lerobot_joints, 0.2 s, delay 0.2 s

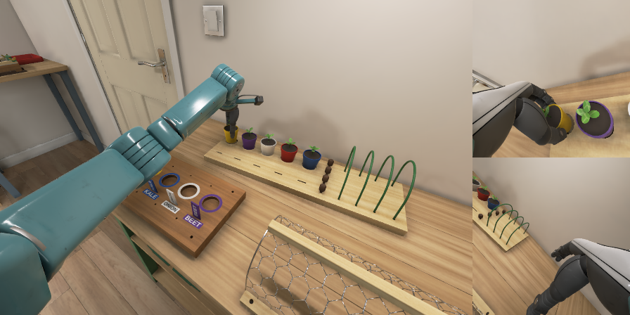R joints 89 54 -27 118 70 -115 43, 502 -308 239, 0 0 -100, 100 0 0, 96, tips 15 -12 123, 21 106 124, 4 106 125. L joints 88 24 -42 52 25 -83 44, 749 340 66, -1 -1 -100, -84 -54 1, 42, tips 15 -17 124, 24 -73 125, 6 -74 125. Torso joints 173. Base. Head 27 37. Camera 206 40 418, 70 37 -61, 46 -89 0
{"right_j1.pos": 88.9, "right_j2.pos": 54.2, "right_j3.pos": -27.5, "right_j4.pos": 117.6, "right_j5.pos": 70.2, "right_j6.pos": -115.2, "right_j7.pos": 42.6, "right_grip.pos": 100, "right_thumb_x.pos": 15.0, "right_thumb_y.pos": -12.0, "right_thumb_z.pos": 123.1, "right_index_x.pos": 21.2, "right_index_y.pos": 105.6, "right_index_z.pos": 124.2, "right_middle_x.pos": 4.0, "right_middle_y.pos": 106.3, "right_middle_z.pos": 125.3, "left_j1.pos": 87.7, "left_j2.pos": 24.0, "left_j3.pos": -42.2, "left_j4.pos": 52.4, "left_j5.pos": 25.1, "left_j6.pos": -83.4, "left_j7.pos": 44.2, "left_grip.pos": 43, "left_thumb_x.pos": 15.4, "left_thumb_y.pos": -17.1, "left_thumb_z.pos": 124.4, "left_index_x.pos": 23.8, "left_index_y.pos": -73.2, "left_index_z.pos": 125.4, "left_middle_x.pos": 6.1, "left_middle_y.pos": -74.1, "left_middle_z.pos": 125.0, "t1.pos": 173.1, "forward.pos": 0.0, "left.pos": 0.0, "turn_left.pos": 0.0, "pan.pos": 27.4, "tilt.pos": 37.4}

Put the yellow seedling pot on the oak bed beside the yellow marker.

{"right_j1.pos": 88.8, "right_j2.pos": 54.2, "right_j3.pos": -27.4, "right_j4.pos": 117.6, "right_j5.pos": 70.2, "right_j6.pos": -115.1, "right_j7.pos": 42.6, "right_grip.pos": 100, "right_thumb_x.pos": 15.0, "right_thumb_y.pos": -12.0, "right_thumb_z.pos": 123.1, "right_index_x.pos": 21.2, "right_index_y.pos": 105.6, "right_index_z.pos": 124.3, "right_middle_x.pos": 4.0, "right_middle_y.pos": 106.3, "right_middle_z.pos": 125.3, "left_j1.pos": 80.1, "left_j2.pos": 35.4, "left_j3.pos": -38.0, "left_j4.pos": 75.4, "left_j5.pos": 28.8, "left_j6.pos": -93.5, "left_j7.pos": 46.2, "left_grip.pos": 28, "left_thumb_x.pos": 16.0, "left_thumb_y.pos": -27.1, "left_thumb_z.pos": 123.2, "left_index_x.pos": 23.0, "left_index_y.pos": -67.7, "left_index_z.pos": 124.5, "left_middle_x.pos": 6.1, "left_middle_y.pos": -67.1, "left_middle_z.pos": 123.4, "t1.pos": 173.2, "forward.pos": 0.0, "left.pos": 0.0, "turn_left.pos": 0.0, "pan.pos": 27.3, "tilt.pos": 37.5}
